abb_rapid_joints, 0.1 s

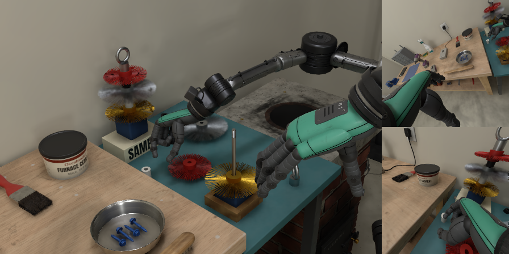R joints 111 31 -95 83 62 -52 94, 716 -31 90, 17 50 -85, 95 -32 0, 15, tips 15 26 124, 16 68 125, 6 43 73, -10 40 66, -21 39 59. L joints 168 83 -87 103 100 -116 23, 361 403 385, 0 0 -100, -100 0 0, 96, tips 15 12 123, 21 -106 124, 4 -106 125, -13 -107 122, -28 -104 102. Torso joints 132. Base. Camera 379 930 793, 22 -82 -52, -97 -23 -5
T_ROB_R: MoveAbsJ [111.2,31.0,-94.7,83.1,61.8,-51.8,93.5], vmax, fine, tool0;
T_ROB_R: g_MoveTo 14.8;
T_ROB_R: Set_thumb [15.5,25.7,123.7];
T_ROB_R: Set_index [15.7,67.6,125.0];
T_ROB_R: Set_middle [5.8,43.5,73.5];
T_ROB_R: Set_ring [-10.2,39.9,65.6];
T_ROB_R: Set_little [-21.1,39.3,58.9];
T_ROB_L: MoveAbsJ [167.7,82.6,-87.0,103.3,100.1,-115.6,23.2], vmax, fine, tool0;
T_ROB_L: g_MoveTo 96.0;
T_ROB_L: Set_thumb [15.1,12.0,123.1];
T_ROB_L: Set_index [21.1,-105.7,124.2];
T_ROB_L: Set_middle [4.0,-106.2,125.3];
T_ROB_L: Set_ring [-12.5,-106.9,121.5];
T_ROB_L: Set_little [-28.1,-104.4,102.2];
Set_torso [131.5];
Set_base [0.0,0.0,0.0];

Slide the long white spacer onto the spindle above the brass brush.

T_ROB_R: MoveAbsJ [110.5,24.7,-95.7,77.5,53.0,-59.7,109.3], vmax, fine, tool0;
T_ROB_R: g_MoveTo 19.8;
T_ROB_R: Set_thumb [14.5,22.3,123.8];
T_ROB_R: Set_index [14.8,71.2,125.0];
T_ROB_R: Set_middle [6.3,43.6,74.3];
T_ROB_R: Set_ring [-9.7,40.0,66.5];
T_ROB_R: Set_little [-20.6,39.3,59.1];
T_ROB_L: MoveAbsJ [167.7,82.5,-87.0,103.3,100.2,-115.6,23.3], vmax, fine, tool0;
